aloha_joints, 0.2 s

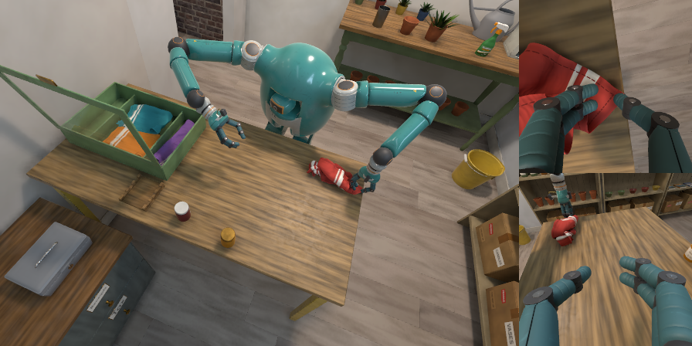R joints 90 80 -70 117 145 -36 27, 445 -53 192, 0 89 -46, 100 0 -1, 36, tips 0 -27 145, 12 26 147, -12 26 146. L joints 105 134 -118 133 -96 59 105, 231 481 17, 0 1 -100, 6 100 1, 19, tips 0 19 146, 12 -17 146, -12 -17 146. Torso joints 419. Base. Camera 1080 342 1021, -53 -23 -81, -52 85 9
[1.839, 2.346, -2.060, 2.330, -1.671, 1.024, 1.840, 0.15, 0.000, 0.019, 0.146, 0.012, -0.017, 0.146, -0.012, -0.017, 0.146, 1.579, 1.399, -1.225, 2.043, 2.523, -0.626, 0.471, 0.28, 0.000, -0.027, 0.145, 0.012, 0.026, 0.147, -0.012, 0.026, 0.146, 0.419, 0.000, 0.000, 0.000]

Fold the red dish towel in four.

[1.837, 2.344, -2.066, 2.331, -1.675, 1.017, 1.843, 0.08, 0.000, 0.014, 0.146, 0.012, -0.013, 0.146, -0.012, -0.012, 0.146, 1.581, 1.398, -1.226, 2.043, 2.522, -0.626, 0.474, 0.28, 0.000, -0.027, 0.145, 0.012, 0.026, 0.147, -0.012, 0.026, 0.146, 0.419, 0.000, 0.000, 0.000]
